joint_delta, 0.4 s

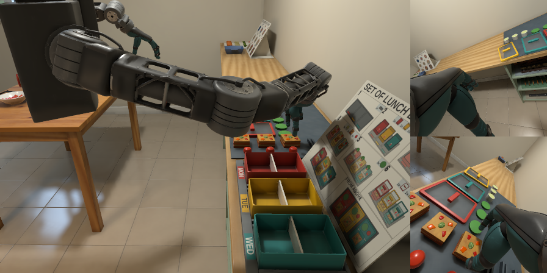R joints 67 44 -68 67 98 -62 -47, 655 -265 72, -1 -2 -100, 49 87 -2, 43, tips 15 7 125, 15 87 125, 6 44 74, -10 40 66. L joints 63 112 -55 141 81 -58 39, 381 382 237, 0 0 -100, -100 0 0, 96, tips 15 12 123, 21 -106 124, 4 -106 125, -13 -107 122. Torso joints 320. Base. Camera -38 -912 495, 43 78 -44, 87 -49 -3

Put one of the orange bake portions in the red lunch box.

R501488499485498498487501t500500500i500500500m500500500r500500500 L500500500500501501500500 B500500500
